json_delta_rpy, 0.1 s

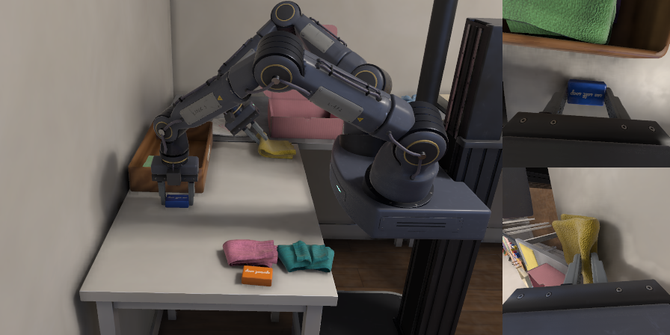R 365 -306 813, -68 1 -74, 74 -1 -68, 16. L 594 64 786, 0 -15 -99, -100 -2 0, 59. Base. Camera 440 1113 1371, -3 -91 -42, -100 2 3

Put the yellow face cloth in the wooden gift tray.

{"right": {"position": {"x": 1.1, "y": 0.0, "z": -1.2}, "rotation": {"roll": 0.0, "pitch": -0.1, "yaw": 0.1}, "grip": 0.11}, "left": {"grip": 0.52}}
